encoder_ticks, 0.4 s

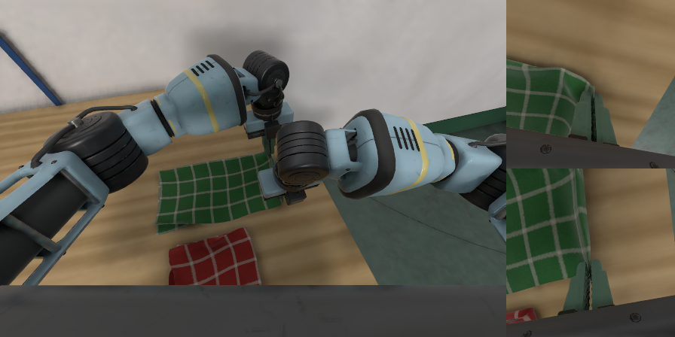R joints 100 27 -83 121 61 -97 75, 428 -69 843, 23 0 -97, 26 -96 6, 5. L joints 104 0 -76 61 -104 92 74, 562 -44 842, -7 -10 -99, 26 -96 7, 2. Torso joints 384. Base. Head 0 55. Camera 195 0 1275, 57 0 -82, 0 -100 0
3184,2352,1100,3421,2746,942,2901,5,3226,2048,1183,2741,868,3093,2889,2,384,0,0,2048,2048,2674

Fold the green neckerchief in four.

3247,2293,1075,3406,2790,892,2948,6,3226,2113,1215,2835,885,3087,2905,0,383,0,0,2048,2048,2674
